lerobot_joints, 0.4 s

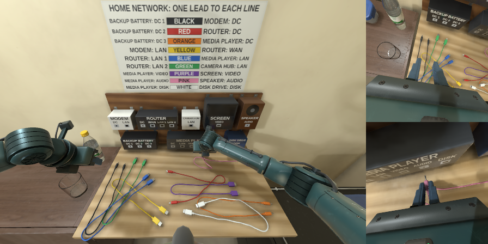R joints 57 22 -71 78 34 -70 56, 605 -104 61, 50 0 -86, 0 -100 0, 10. L joints 49 82 -52 134 61 -73 54, 413 320 216, 49 1 -87, 1 -100 0, 30. Torso joints 492. Base. Head 0 34. Camera 118 0 589, 83 0 -56, 0 -100 0
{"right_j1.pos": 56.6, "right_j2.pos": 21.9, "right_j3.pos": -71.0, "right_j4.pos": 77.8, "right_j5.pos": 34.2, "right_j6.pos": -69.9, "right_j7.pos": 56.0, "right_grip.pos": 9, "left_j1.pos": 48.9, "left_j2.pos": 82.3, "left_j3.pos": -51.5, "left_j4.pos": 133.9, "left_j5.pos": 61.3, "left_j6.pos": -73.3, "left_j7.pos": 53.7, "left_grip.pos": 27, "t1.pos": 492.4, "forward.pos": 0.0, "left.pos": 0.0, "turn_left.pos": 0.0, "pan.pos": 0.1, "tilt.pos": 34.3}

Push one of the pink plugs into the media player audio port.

{"right_j1.pos": 56.7, "right_j2.pos": 21.5, "right_j3.pos": -71.0, "right_j4.pos": 77.1, "right_j5.pos": 34.3, "right_j6.pos": -69.7, "right_j7.pos": 55.7, "right_grip.pos": 0, "left_j1.pos": 48.9, "left_j2.pos": 82.3, "left_j3.pos": -51.5, "left_j4.pos": 133.9, "left_j5.pos": 61.3, "left_j6.pos": -73.3, "left_j7.pos": 53.7, "left_grip.pos": 27, "t1.pos": 492.4, "forward.pos": 0.0, "left.pos": 0.0, "turn_left.pos": 0.0, "pan.pos": 0.1, "tilt.pos": 34.2}
